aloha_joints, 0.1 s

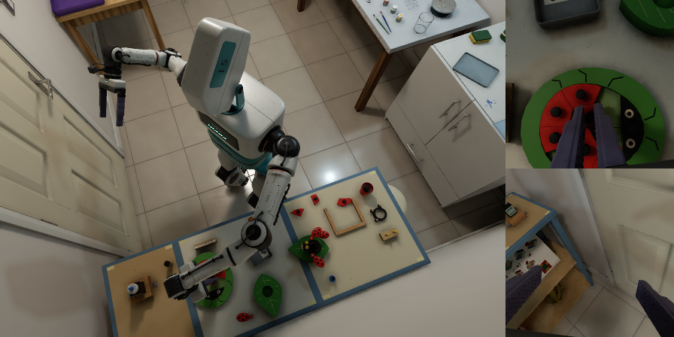R joints -27 54 68 125 -83 89 11, 368 -429 233, 68 34 -65, 12 -93 -36, 128. L joints 91 26 -104 49 100 -100 1, 535 301 53, -32 12 -94, 35 94 0, 13. Torso joints 382. Base. Camera 458 495 1339, -26 -28 -92, -67 74 -3
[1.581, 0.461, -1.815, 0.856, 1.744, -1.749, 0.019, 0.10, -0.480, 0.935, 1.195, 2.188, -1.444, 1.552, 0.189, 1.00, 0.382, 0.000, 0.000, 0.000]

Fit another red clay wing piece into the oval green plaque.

[1.567, 0.457, -1.814, 0.845, 1.738, -1.740, 0.013, 0.00, -0.480, 0.935, 1.195, 2.187, -1.444, 1.553, 0.189, 1.00, 0.382, 0.000, 0.000, 0.000]
